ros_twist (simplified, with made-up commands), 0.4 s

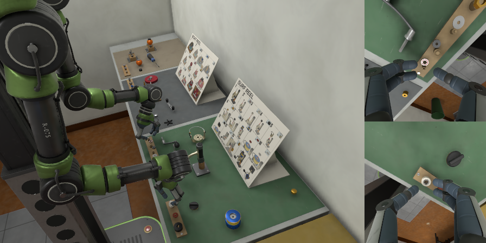R 285 -143 846, 0 0 -100, 64 -77 0, 28, tips 0 -22 144, 12 23 146, -12 23 146. L 293 256 824, 0 0 -100, -87 -50 0, 28, tips 0 23 130, 12 -22 131, -12 -22 131. Base. Camera 217 -796 1725, 18 76 -62, 94 -31 -10

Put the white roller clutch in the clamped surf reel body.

right_twist: {linear: {x: 0.000, y: -0.001, z: -0.019}, angular: {x: 0.00, y: 0.00, z: 0.00}}
right_gripper: {position: 0.029}
right_thumb: {thumb_x: 0.000, thumb_y: -0.025, thumb_z: 0.011}
right_index: {index_x: 0.000, index_y: 0.015, index_z: 0.006}
right_middle: {middle_x: 0.000, middle_y: 0.015, middle_z: 0.006}
left_twist: {linear: {x: 0.000, y: 0.000, z: 0.000}, angular: {x: 0.00, y: 0.00, z: 0.00}}
left_gripper: {position: 0.022}
left_thumb: {thumb_x: 0.000, thumb_y: -0.011, thumb_z: -0.002}
left_index: {index_x: 0.000, index_y: 0.010, index_z: 0.001}
left_middle: {middle_x: 0.000, middle_y: 0.010, middle_z: 0.001}
cmd_vel: {linear: {x: 0.000, y: 0.000}, angular: {z: 0.000}}
